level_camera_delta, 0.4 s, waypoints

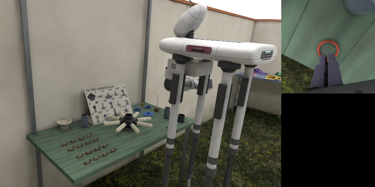R 356 691 1898, 0 100 0, -100 0 -2, 4. Base. Camera 744, 2 28 96, 100 -6 0

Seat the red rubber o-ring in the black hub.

R499536500500500500503 B500500500
